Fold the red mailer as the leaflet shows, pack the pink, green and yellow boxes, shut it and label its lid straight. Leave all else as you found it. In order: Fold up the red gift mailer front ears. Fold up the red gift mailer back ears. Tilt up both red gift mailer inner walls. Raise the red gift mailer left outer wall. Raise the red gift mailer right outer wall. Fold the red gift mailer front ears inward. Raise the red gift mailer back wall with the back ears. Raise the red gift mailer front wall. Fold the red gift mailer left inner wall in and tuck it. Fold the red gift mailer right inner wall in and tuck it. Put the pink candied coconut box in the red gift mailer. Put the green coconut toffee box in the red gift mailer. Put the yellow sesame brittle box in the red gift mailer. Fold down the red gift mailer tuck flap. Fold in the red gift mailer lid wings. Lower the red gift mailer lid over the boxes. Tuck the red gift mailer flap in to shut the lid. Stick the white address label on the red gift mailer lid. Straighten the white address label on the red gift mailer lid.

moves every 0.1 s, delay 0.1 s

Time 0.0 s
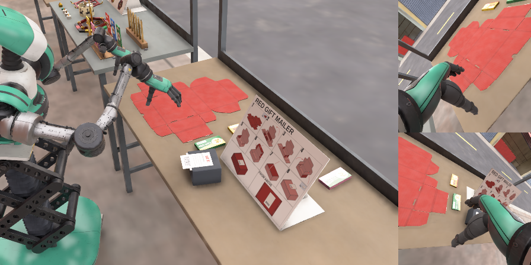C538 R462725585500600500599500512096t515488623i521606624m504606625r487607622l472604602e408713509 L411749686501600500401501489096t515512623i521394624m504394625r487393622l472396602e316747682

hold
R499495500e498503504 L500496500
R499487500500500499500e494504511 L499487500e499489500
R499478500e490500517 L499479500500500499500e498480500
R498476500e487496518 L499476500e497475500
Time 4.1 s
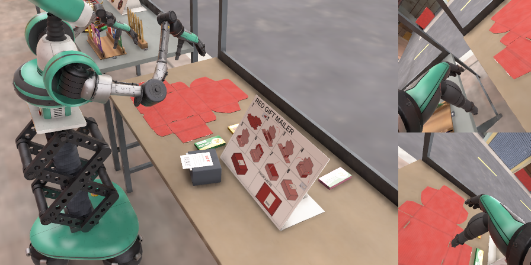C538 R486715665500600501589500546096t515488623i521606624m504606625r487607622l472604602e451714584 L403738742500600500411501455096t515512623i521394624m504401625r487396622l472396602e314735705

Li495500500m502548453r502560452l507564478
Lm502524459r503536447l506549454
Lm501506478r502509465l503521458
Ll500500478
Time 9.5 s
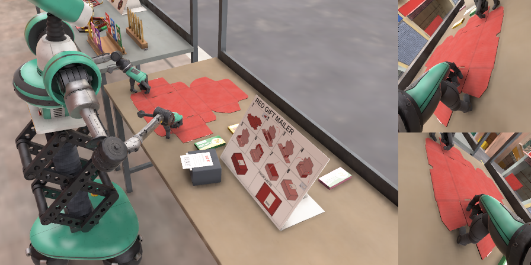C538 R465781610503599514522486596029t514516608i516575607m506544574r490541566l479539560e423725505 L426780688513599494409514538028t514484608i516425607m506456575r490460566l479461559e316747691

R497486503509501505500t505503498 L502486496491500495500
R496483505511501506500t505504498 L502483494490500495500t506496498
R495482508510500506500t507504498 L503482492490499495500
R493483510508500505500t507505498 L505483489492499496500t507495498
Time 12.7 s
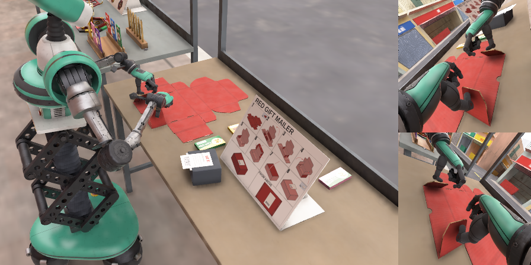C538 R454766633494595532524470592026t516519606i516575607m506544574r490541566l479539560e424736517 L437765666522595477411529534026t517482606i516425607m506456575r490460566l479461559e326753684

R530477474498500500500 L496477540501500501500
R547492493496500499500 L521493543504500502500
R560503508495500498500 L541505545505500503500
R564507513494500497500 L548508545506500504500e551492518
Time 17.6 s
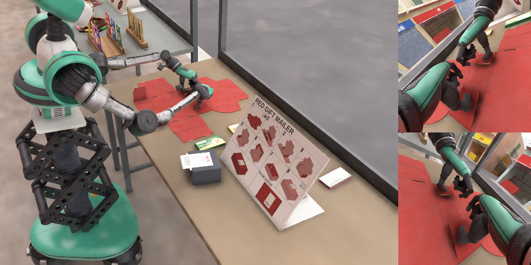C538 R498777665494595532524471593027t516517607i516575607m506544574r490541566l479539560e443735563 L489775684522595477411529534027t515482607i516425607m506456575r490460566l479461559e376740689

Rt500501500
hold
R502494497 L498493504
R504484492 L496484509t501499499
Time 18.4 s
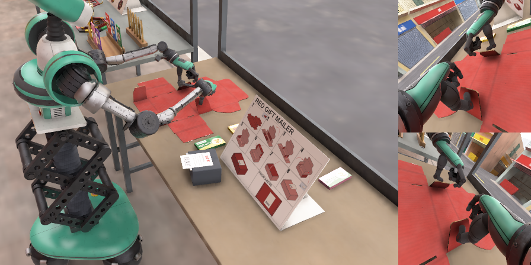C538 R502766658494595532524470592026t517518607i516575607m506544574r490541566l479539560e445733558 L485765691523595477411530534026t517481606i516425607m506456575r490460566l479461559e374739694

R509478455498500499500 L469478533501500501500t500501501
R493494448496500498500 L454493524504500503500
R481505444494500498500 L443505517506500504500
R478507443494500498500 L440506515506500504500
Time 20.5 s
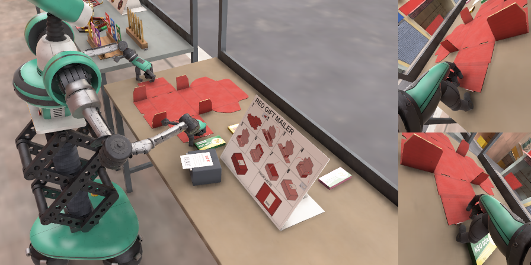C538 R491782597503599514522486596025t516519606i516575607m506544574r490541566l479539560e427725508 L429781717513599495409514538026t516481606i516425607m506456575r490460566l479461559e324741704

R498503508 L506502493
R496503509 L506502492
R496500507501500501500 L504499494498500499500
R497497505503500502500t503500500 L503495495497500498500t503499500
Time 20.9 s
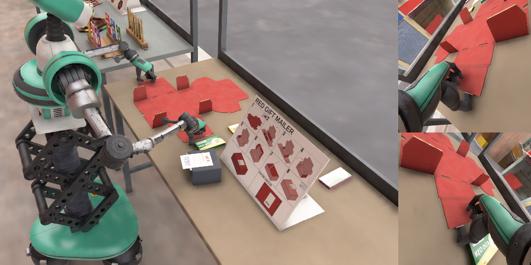C538 R490782598504599513522487597028t513516607i516575607m506544574r490541566l479539560e428726509 L431781715513599496408513538027t513483607i516425607m506456575r490460566l479461559e325741703

R498493504505500503500t505501499 L502491496495500497500
R498488503507500503500t505503499 L502487496494500497500t505498499
R496484504509500504500t506504498 L502485495492500496500t506497498
R496483506510501505500 L503483494490500495500t507497498
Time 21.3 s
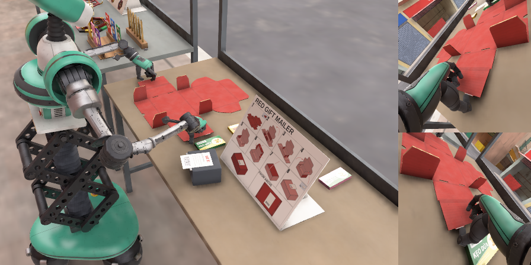C538 R490778599500598520522481596030t513515608i516575607m506544574r490541566l479539560e427726509 L431777715516598489409519537028t513484608i516425607m506456575r490460566l479461559e324741703

R495484508509501505500t507505497 L503483492490500495500t507496498
R494484509508500505500t507505497 L504484491492500496500
R493485512t508505498 L506486489494500498500t508497499
R492488514503501502500t507504498 L507488487
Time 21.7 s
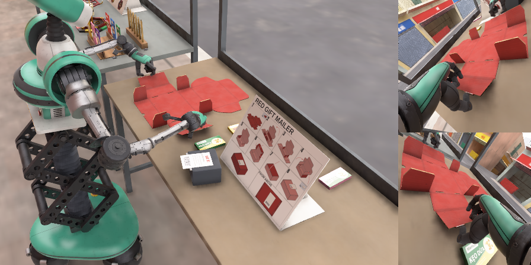C538 R489771601495595530524472593026t515519606i516575607m506544574r490541566l479539560e426725508 L432769713522595479411528535026t514481606i516425607m506456575r490460566l479461559e325741703

R491492516 L508491484t507498499
R490496517t505501500 L508494483499499500500
R489498520t504499501 L510496480
R488500521t503497502 L511498479t504502501
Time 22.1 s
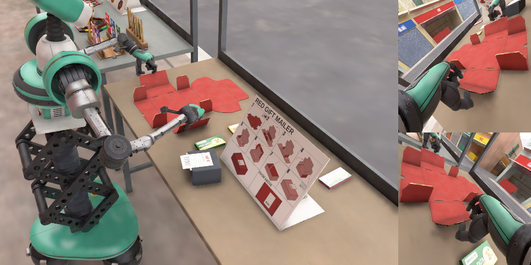C538 R487765606495595532524470592022t519523604i516575607m506544574r490541566l479539560e427725508 L435764708522595477411529534023t519478604i516425607m506456575r490460566l479461559e326741704

R487502522t501496502 L511501477t502503502e505507492
R488504522t500494503 L511503478t501505503
R492496513t498492503 L507503490498495501500t499506503
R499485501500500500500t497491503 L501503510495489504500t498508503
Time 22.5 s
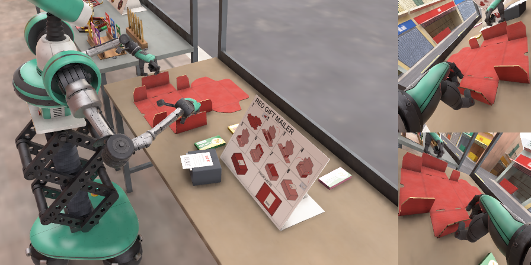C538 R483763613494595532525470592020t521524604i516575607m506544574r490541566l479539560e429726511 L438762701522595476411529534020t521476604i516425607m506456575r490460566l479461559e329743702

R499471509497498498500t497494502 L497500527491482506500t497506502
R491467530491494497500t497498501 L496499537488476508500t497503501
R486483553483488495500t498500500 L496503541486472509500t498501500
R486507568476483493500t499503499 L495507540486472510500t499499499
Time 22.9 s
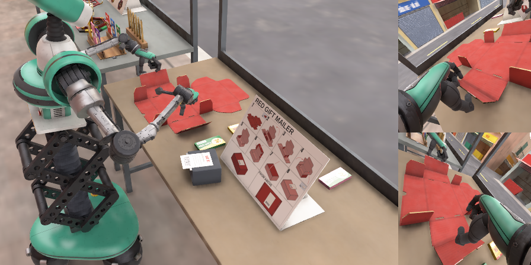C538 R480753621495597523518478596030t517515608i516575607m506544574r490541566l479539560e434725514 L438763711520593469403522504030t517485608i516425607m506456575r490460566l479461559e328743702

R482525569479486493500 L491511532486472510500t499497499
R477530561t500503499 L487512523487472510500
R480523539498499498500 L488507512491480507500
R489510516
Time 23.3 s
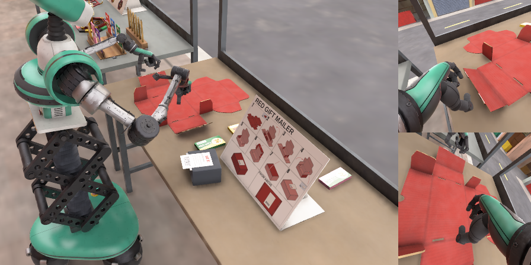C538 R473763647499600499502501600027t516518607i516575607m506544574r490541566l479539560e446730543 L434767723521589459407505463027t516482607i516425607m506456575r490460566l479461559e325743702

L498500499500498501500
hold
hold
R496520509
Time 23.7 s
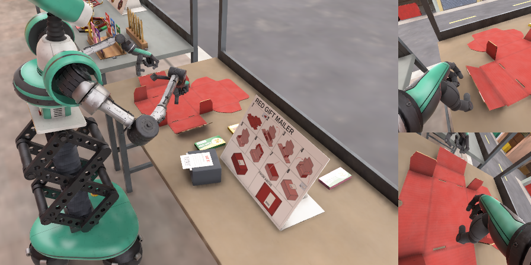C538 R471764649500600500502500600026t516518606i516575607m506544574r490541566l479539560e446732547 L433767723522588459409503459027t516482607i516425607m506456575r490460566l479461559e324743701

R492538517 L500499500
R492543514500499500500
R497534506 L501501500499500500500
R500526500 L502508498494500497500
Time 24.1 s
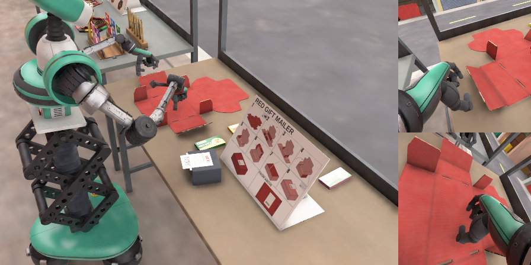C538 R469777653500600500501500600026t516518606i516575607m506544574r490541566l479539560e443735550 L433767723522588459409504460027t516482607i516425607m506456575r490460566l479461559e324743701

R500519500 L504516495489500494500
R500510500 L505523491491500495500
L508524487
R500509499 L512522481
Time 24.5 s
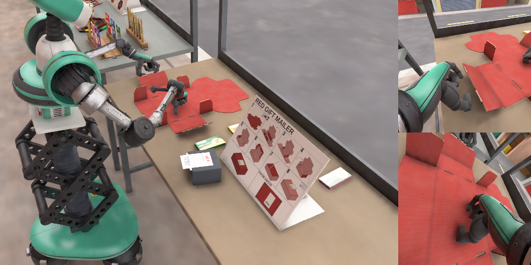C538 R469782654501600501501499600026t516518606i516575607m506544574r490541566l479539560e441737551 L434772721526582450409504459027t516482607i516425607m506456575r490460566l479461559e326745698

Ri500501502 L514519475
L514512474
L513507477
L511502483
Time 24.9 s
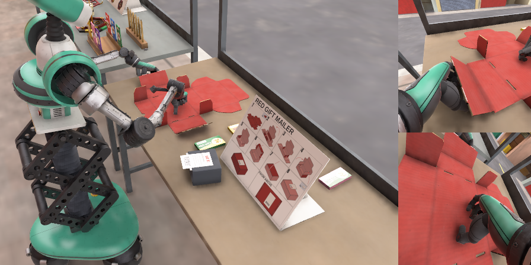C538 R469782654501600501501499600026t516518606i517575607m506544574r490541566l479539560e442737551 L440780710526582449409504459027t516482607i516425607m506456575r490460566l479461559e327749693

L508500488
Ri499501502 L506498493
Rt500500501 L504496494
Ri499501503 L504494493
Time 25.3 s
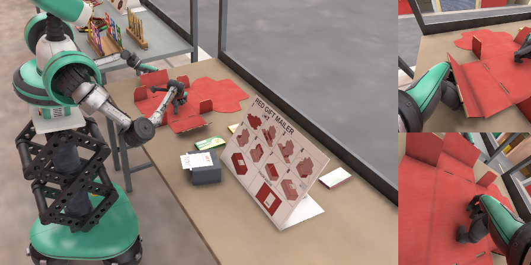C538 R469782654501600501501499600026t516518606i516575607m506544574r490541566l479539560e441737551 L442780706527582449409504459027t516482607i516425607m506456575r490460566l479461559e329750691

Ri499502503 L505492492
L506490490i500500501
L508487487
Ri499504503 L509486484
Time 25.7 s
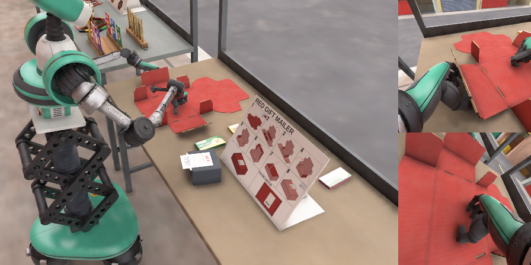C538 R469782654501600501501499600025t516519606i517573607m506544574r490541566l479539560e441737551 L443776704528582450409505458026t516482607i516425606m506456575r490460566l479461559e329750691

Ri499505503 L510485481i499499502
Rt500499501i499506503 L510487479502502502500
Ri499507503 L511490476505502504500i499498504
L512493474507502506500
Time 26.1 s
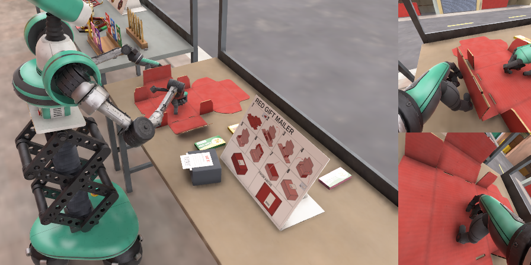C538 R469782654501600501502499600025t516519606i517573607m506544574r490541566l479539560e441737551 L446769700528583451410506458026t516482607i517426605m506456575r490460566l479461559e331750692

Ri498508503 L512497473509502508500i499497505
L512502473510502509500t501499500
Ri498508503 L511506476510501509500i498496506
Ri498508503 L507510484506501507500i498495507
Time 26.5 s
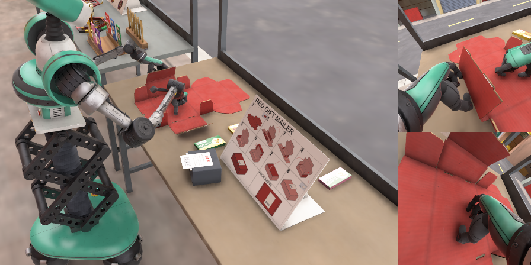C538 R469782653501600501502499600025t516519606i516574607m506544574r490541566l479539560e441737551 L450763692523590462409506459026t516482607i517426605m506456575r490460566l479461559e337750692

Ri498508503 Lt501500499
Rt501497501 L500514497i498494507
Ri498509503 Li498493507
Rt501496501i498509504 L498515500t502500500i498493508
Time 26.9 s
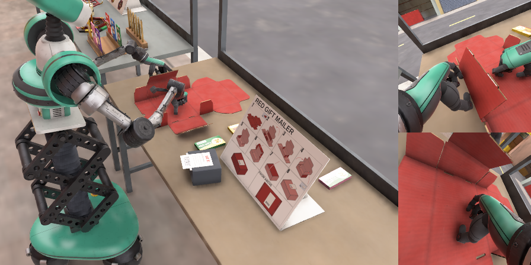C538 R469782653501600502502498600025t516520606i516575607m506544574r490541566l479539560e441737551 L452762688520592468409506459025t516481606i517427605m506456575r490460566l479461559e341750692

L492516512501501505500i497492508
R500507500 L485519525503501506500t502501500
R500499500 L480521535504500507500t501501500e484495509
R500487499 L480515536504500507500
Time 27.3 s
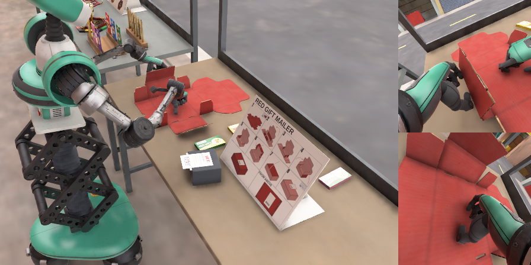C538 R469781653501600501501499600027t516518607i516576608m506544574r490541566l479539560e441737551 L448764696519594471409506460025t517481606i516426608m506456575r490460566l479461559e338749694

R505465492499501501500t501500500 L484490532507500507500t499500500i498494503
R511447481500504501500t500502500i501497499 L487458527510500507500i501503496
R516452467502512504500t499502499i501493497e507482470 L493442511512501507500i502505495
R520468458504519507500 L500442497512502507500i501505495
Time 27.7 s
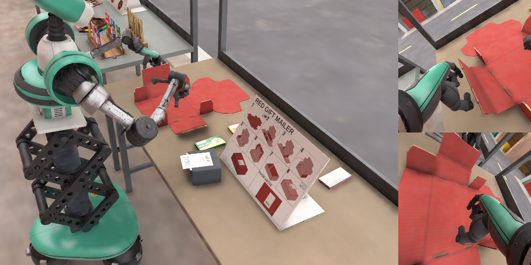C538 R472767648500600501505499600030t517517607i515581610m506544574r490541566l479539560e444734547 L442757708510598481408502460028t517482606i515421611m506456575r490460566l479461559e335745701

R524481454505523508500i501496498 L508459484510511505500
R524486455506525508500 L512478475507522502500i500501499
R523488456506525509500 L514489471504528501500
R522489456505525509500 L513490470503529501500
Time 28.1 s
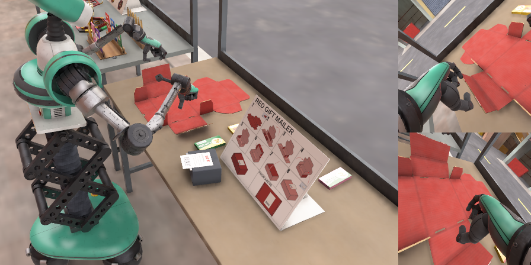C538 R481758630490599511538494592027t516518606i516576608m506544574r490541566l479539560e442729530 L444742701503600494402501480026t517482606i516424608m506456575r490460566l479461559e346738707

R523494455505525508500 L514490470504528500500
R523501455505525508500 L515493468504527500500
R523507454505525509500 L519505461503523500500
R523512455505524508500 L523520453502517500500
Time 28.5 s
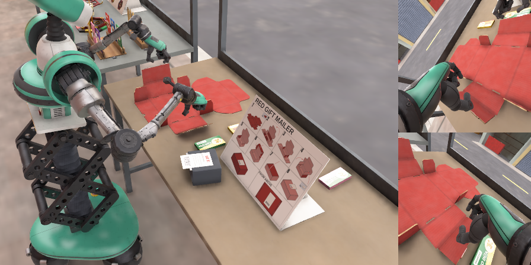C538 R490757612484596523569494572027t516518606i517576608m506544574r490541566l479539560e435724515 L450739689500600499402500519026t517482606i516424608m506456575r490460566l479461559e355735708

R521525459504520506500 L525534449501510500500
R518536465503514505500 L524538453
R510528479501508503500 L515528470
R504512492 L506512488
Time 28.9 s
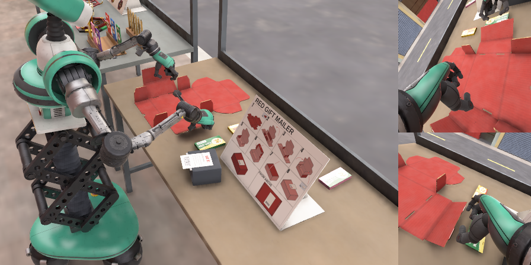C538 R498768597483593533585497552027t516518606i517576608m506544574r490541566l479539560e429720506 L460752669499600501405499531026t517482606i516424608m506456575r490460566l479461559e364739701

hold
hold
hold
hold
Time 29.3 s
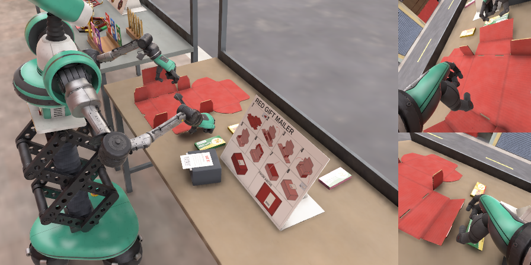C538 R498769596483593533586497551027t516518606i517576608m506544574r490541566l479539560e428720505 L460753668500600500405500531026t517482606i516424608m506456575r490460566l479461559e365740699

Lt500500501i500499502
Lt501504508i500493510m500499511r500500503l500500501
Lt501513515i501482516m499491531r499498527l501502514
Lt497524516i502477514m498463547r497473551l499492537
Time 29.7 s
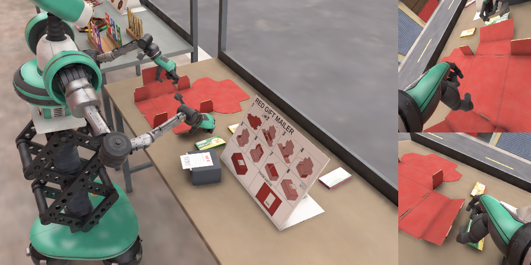C538 R498769596483593533586498551027t516518606i517576608m506544574r490541566l479539560e428720505 L461753668500600500405500531030t517484611i516420614m506457580r490460567l479461560e365740699

Lt498526509i504481507m498441538r494442551l495460547
Lt499517503i504491502m499447520r499440530l491439531
Lt500507500i503496500r500457506l494447509
Lt500503499i502497499m500489499r502484498l498472495
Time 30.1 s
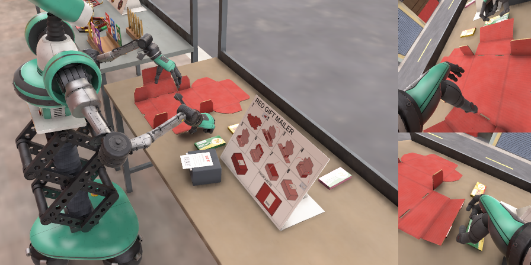C538 R498769596483593533586498551027t516518606i517576608m506544574r490541566l479539560e428720505 L461753668500600500405500531096t516511623i520397625m504400626r486405623l473416609e365740699

Lr500492499l500490496
L501508498t500498501i500501501m501500500r500501500l500497499
L503523495t500490502i500504501m500504500
L504536492t500493501i500501500m500503500r500502500l500502501
